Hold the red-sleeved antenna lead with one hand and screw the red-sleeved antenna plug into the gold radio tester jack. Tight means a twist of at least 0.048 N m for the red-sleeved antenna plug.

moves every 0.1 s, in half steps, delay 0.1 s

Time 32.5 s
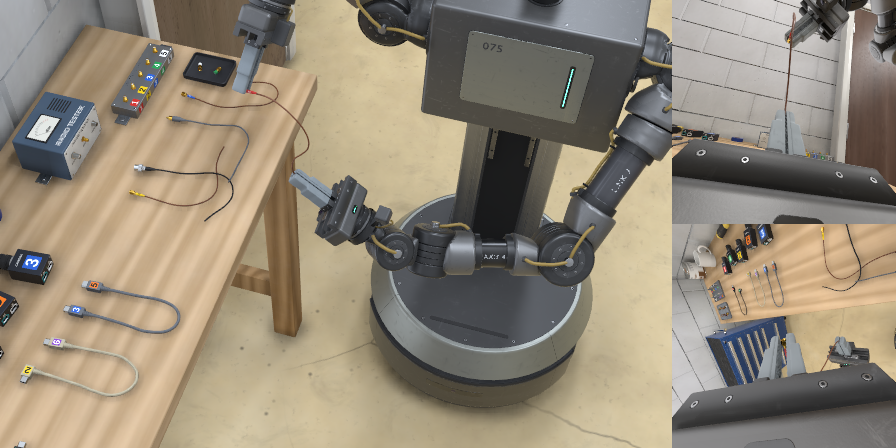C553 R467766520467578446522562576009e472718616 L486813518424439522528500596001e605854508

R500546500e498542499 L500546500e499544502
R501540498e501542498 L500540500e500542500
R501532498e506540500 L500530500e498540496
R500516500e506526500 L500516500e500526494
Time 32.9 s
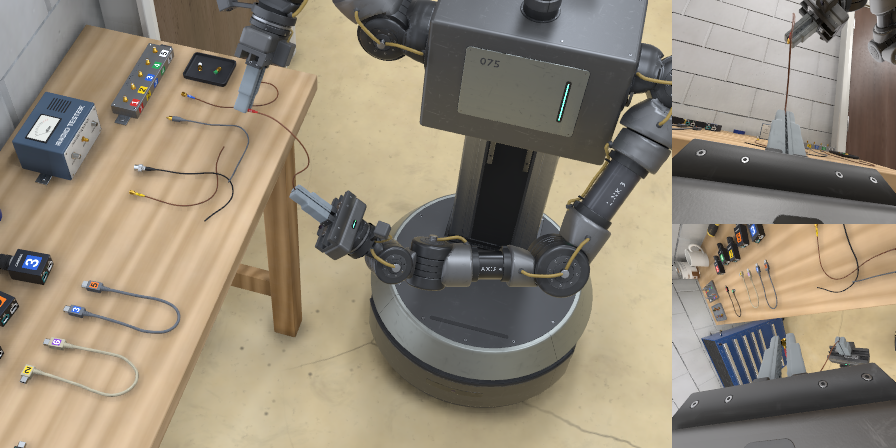C553 R467776520467578446522562576009e472727616 L486823518424439522528500596001e605864509

hold
hold
R502500501500500500497 L502500501
hold
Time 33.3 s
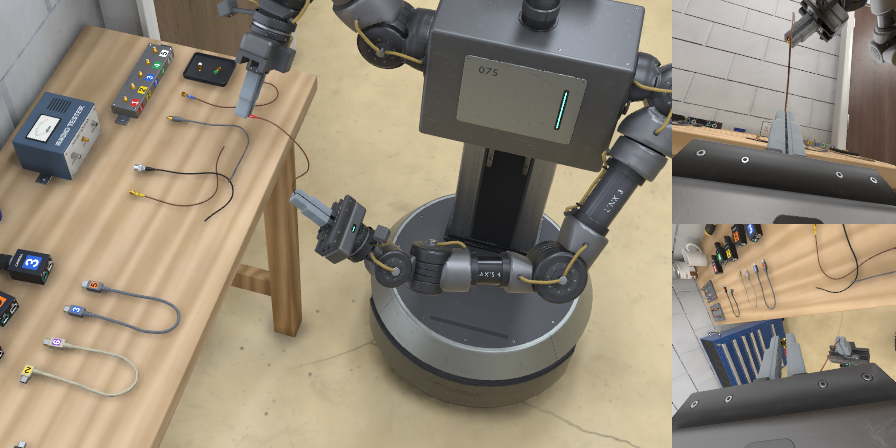C553 R467778520467578446522562576009e473730616 L486825518424438522528500596001e605867508

R500502500500500500497
R502500501500500500497
hold
hold
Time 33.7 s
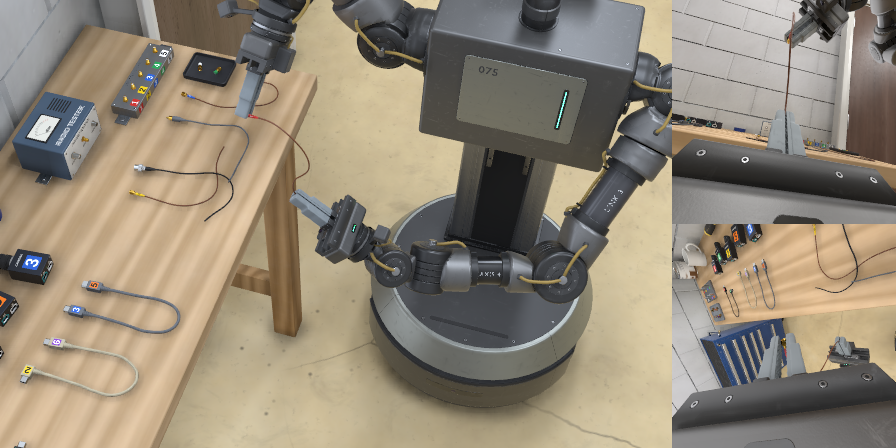C553 R467778520467578446522562576009e473730616 L486825518424439522528500596001e605867508

hold
R500500500500500500497
R500500500500500500497 Le499488486
R500500500500500500497 Le498478477
R500500500500500500497 Le497474476
R494504500502500501497 L497500500498500499500e496476480
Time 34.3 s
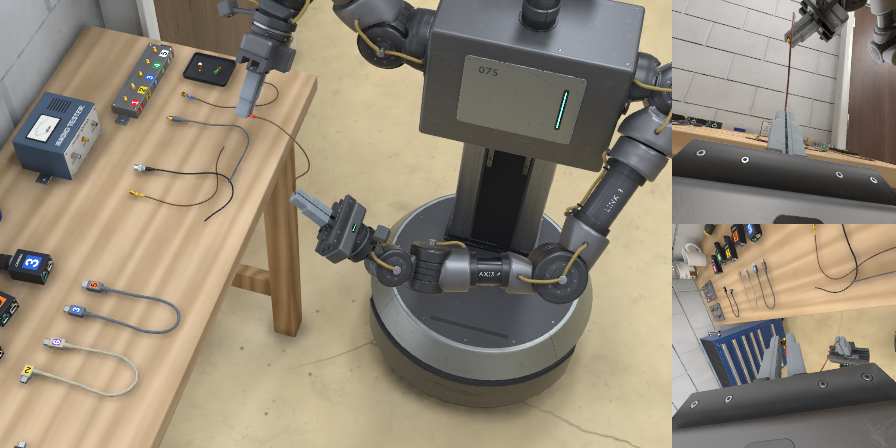C553 R467778520467578446522562576009e473730616 L486825518424439522528500596001e605864505

R478516507506500500500 L492500503498500496500e497480485
R459528515511500496497 L485498508498500490500
R439540522515500495500 L477498512496500483500
R428548526518500494500 L473496514494498482500
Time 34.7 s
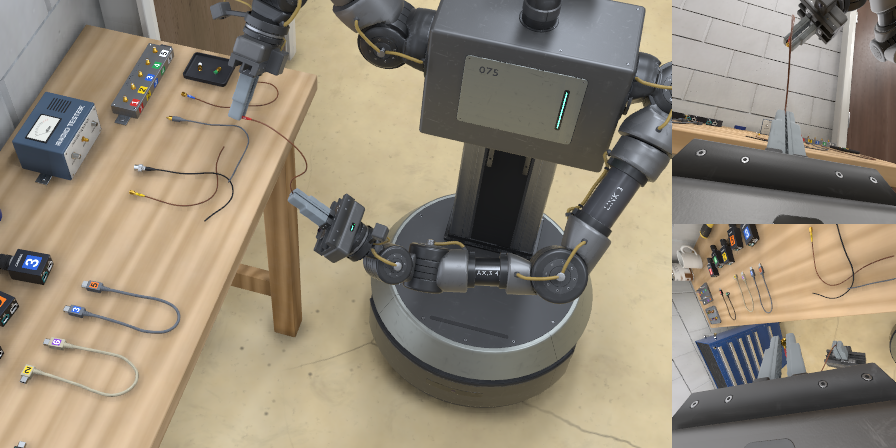C553 R463781521468580450522558578009e470732616 L485825519422441523528500596001e603860502

R426552529520500496497 L470498514494498479500
R426552529520502496497 L471496515494500479500
R427550527520502496497 L473496514496500480500
R426550529520500496500e492506488 L473498514496498480500
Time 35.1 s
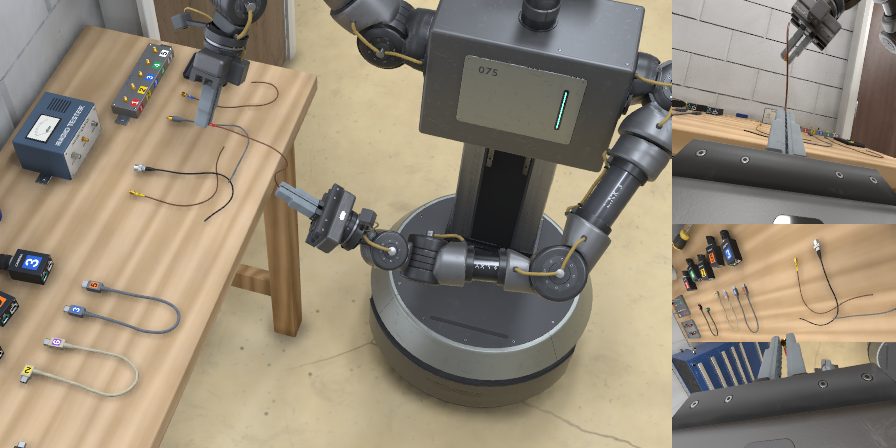C553 R448791527471587461525546585009e464738616 L479824521415454525528500596001e602854498

R424550527520500496497e493502484 L473498514494498479500
R423548529520500496500 L473496514494500479500
R426550529520500496500 L473496514494500479500
R426552529520502496497 L471498512494498479500
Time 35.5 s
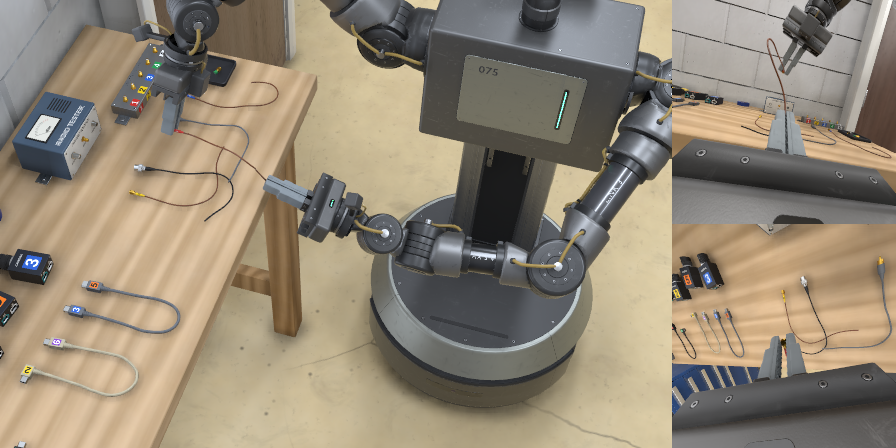C553 R432802533475593474526533591009e461739612 L473823524409467526527500596001e599847496

R424550527521502497497 L471498512496498480500
R426548529518500497500 L472498511496500480500
R426548529518500497497 L474500512493500481500
R428546528518500497500 L474502512493498481500
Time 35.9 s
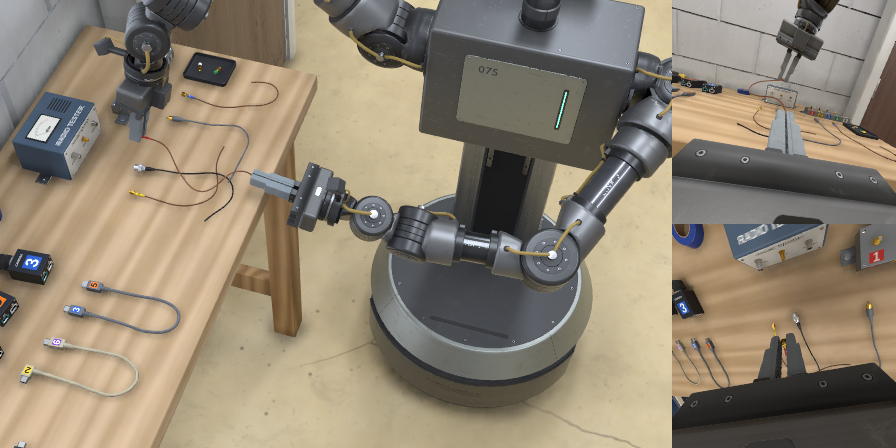C553 R416812539479597487527519594009e457742605 L467823527405481526527499596001e594839495

R435542524518500497500 L475504510496498483500
R445536519515500497497 L479504506497500485500
R456530515513500498497 L485506503498500487500
R464524514508500499500 L487506502498500490500
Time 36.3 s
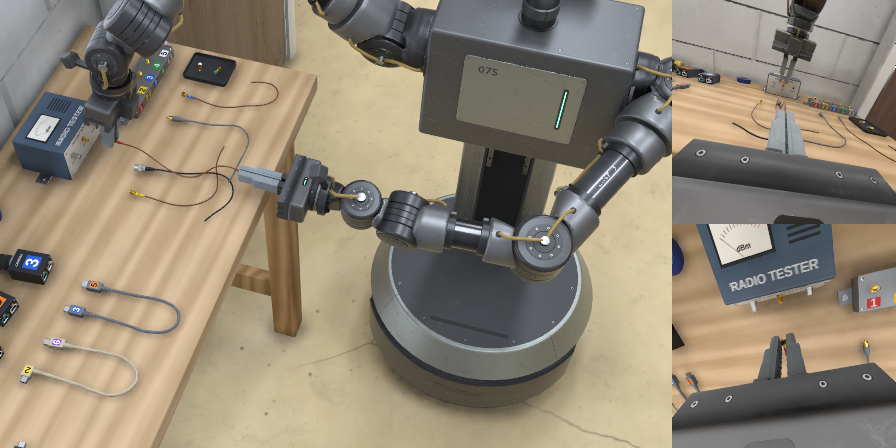C553 R403821544482598499528506596009e454746594 L461824529404494526526500597001e590832496

R474518509506500500500 L490504505498500493500
R482510506506500500500 L495502503497500495500e493478499
R492504503 Le497484497
hold
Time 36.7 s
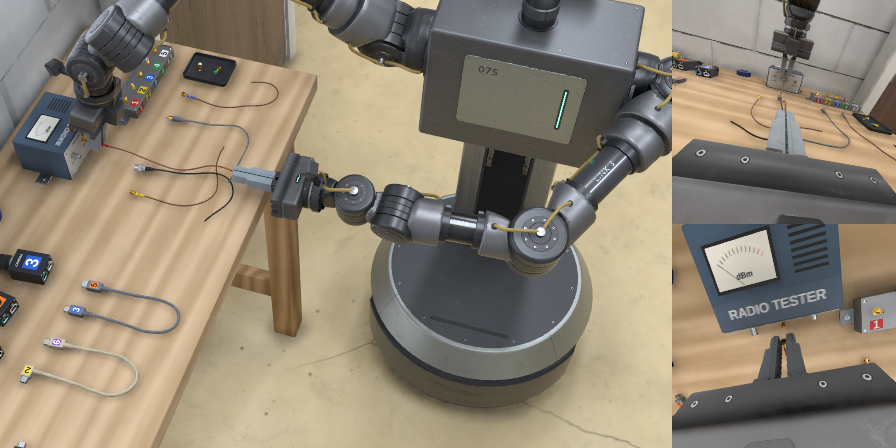C553 R396826546483598505528500596009e453748588 L459825530403500526526500597001e588828496

hold
hold
hold
hold
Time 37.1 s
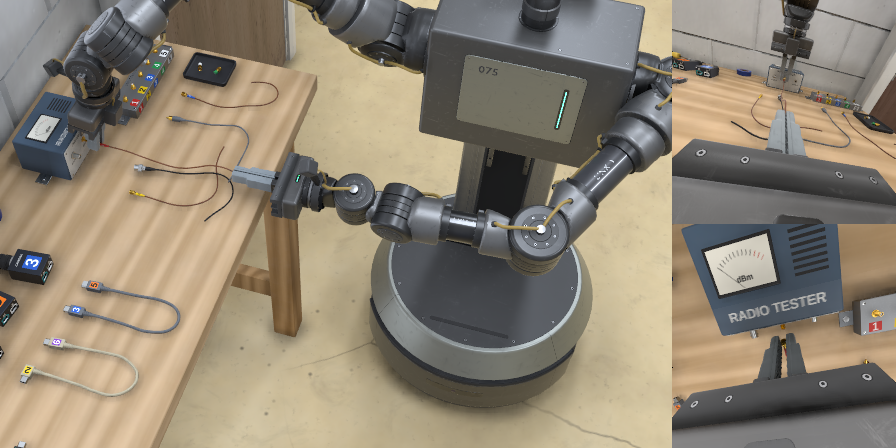C553 R396826547483598505528500596009e453749587 L459825530403501526526500597001e588827496

hold
R497500503 L499500502
R492500506498500499500 L497500500
R489500507 L497500500
R490500505 L497498500
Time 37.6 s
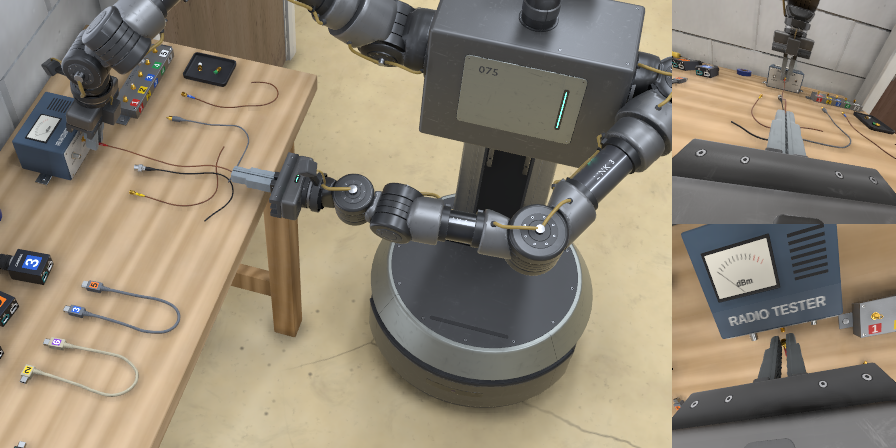C553 R395826547483599505528500596009e452749587 L459825530403501526526500597001e587827496

R496500505 L499498502
hold
hold
hold
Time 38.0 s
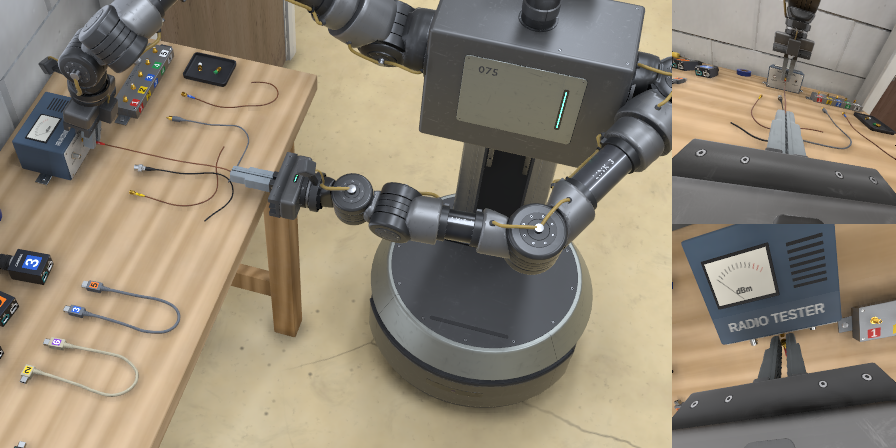C553 R394826548483599505528500596009e452749588 L458825530403501526526500597001e587827497

hold
Le500490497
L501498498
Le498486496
hold
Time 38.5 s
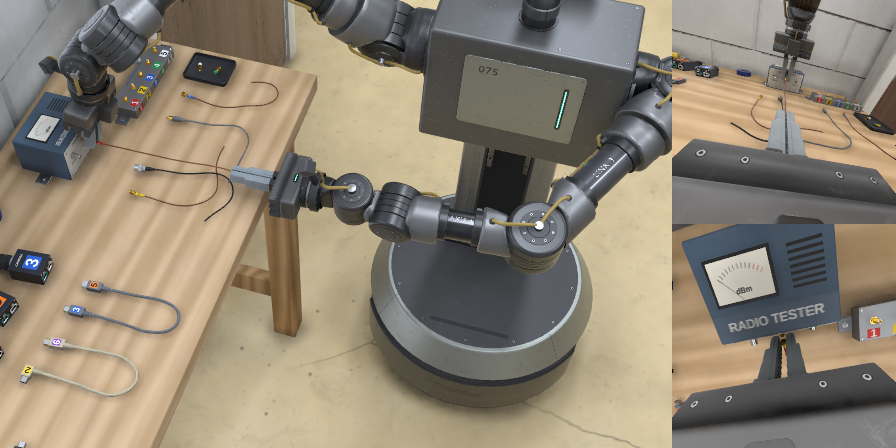C553 R394826548483599505528500596009e452749588 L458825530403501526526500597001e587825496

L500500500
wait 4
R497500500
hold
R497500500
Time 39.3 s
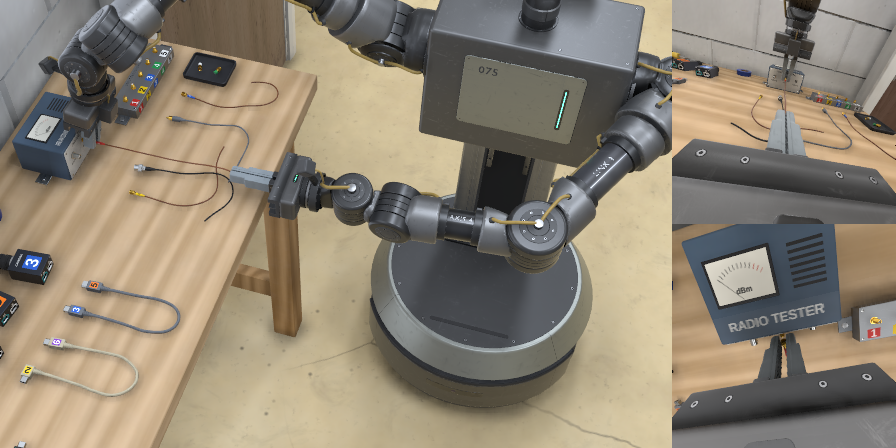C553 R394826548483599505528500596009e452749588 L458825530403501526526500597001e587824496

R496498502
R496498502
hold
hold
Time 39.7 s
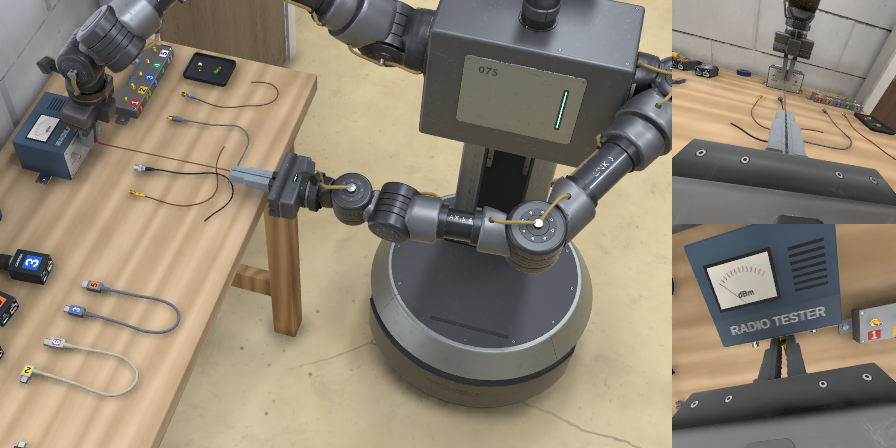C553 R393826548484599504528500596009e452750587 L458825530403501526526500597001e587824496

R499500502
hold
R496500502
hold
R496500502
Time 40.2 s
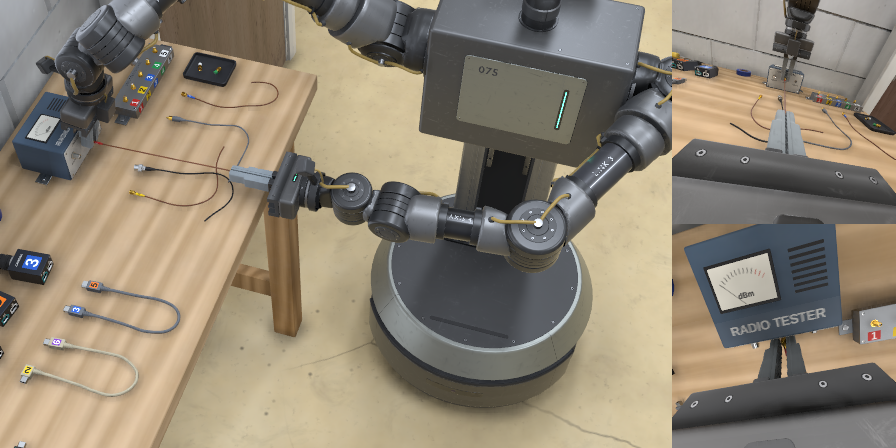C553 R393826548484599504528500596009e452750587 L458825530403501526526500597001e587824496

R493500502
R493500502500500503497
R493500502500500503497
R493500502500502503497
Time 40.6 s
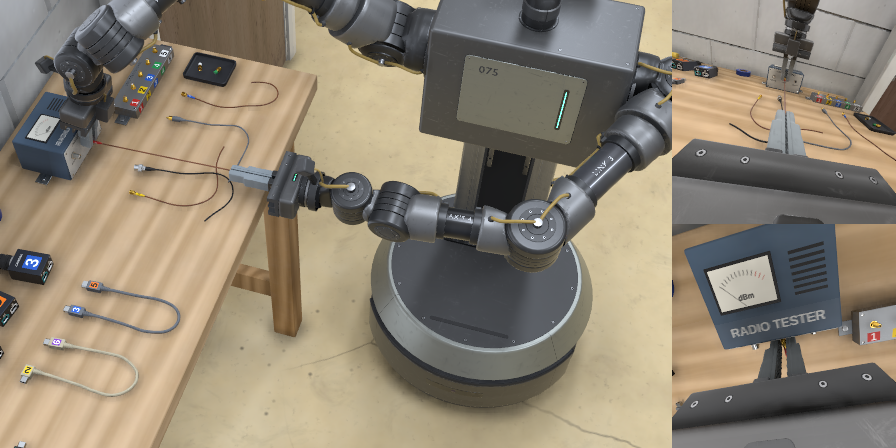C553 R393826548484599504528500596009e452750587 L458825530403501526526500597001e586824497

R493500502502502501497
hold
R493500502500500503497
R493500502500500503497
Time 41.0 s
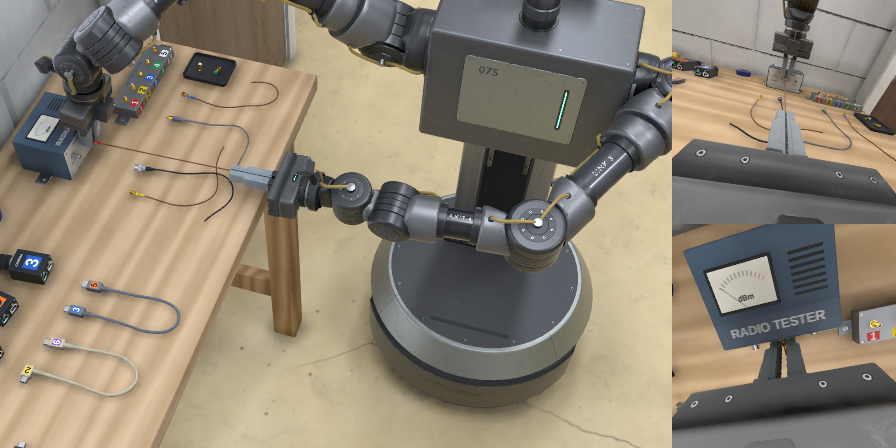C553 R393826548485599505528500596008e452750586 L458825530403501526526500597001e586824497

R493500502500500503497
R493500502500500503497
hold
R494500500500500503497
R494500500500500503497
R493500502497500503497
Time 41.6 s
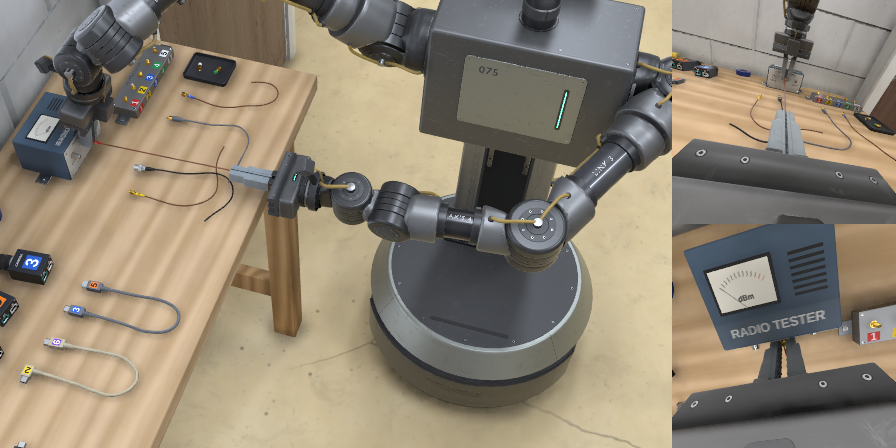C553 R393826548484599504528500596008e452750586 L458825530403501526526500597001e586824497

R493500502486500507497
R493500502475500510500
R493500502468500512500
R493500502467500511500
